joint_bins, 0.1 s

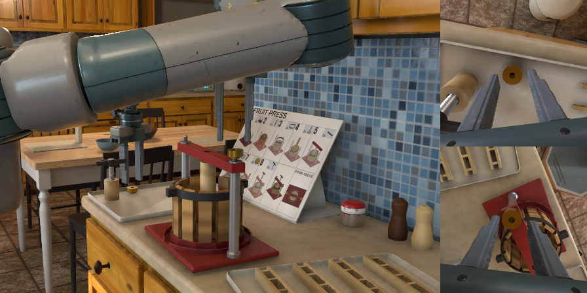R joints 104 27 -84 106 -75 98 -153, 543 -78 275, 0 0 -100, -81 58 0, 44. L joints 90 71 -101 94 89 -79 -48, 564 533 52, 0 0 -100, 95 33 0, 44. Torso joints 779. Base. Camera -26 -955 443, 51 84 -18, 85 -52 1

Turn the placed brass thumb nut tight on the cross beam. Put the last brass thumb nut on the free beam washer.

128 128 128 128 128 128 128 88 128 128 128 128 128 128 128 88 128 128 128 128
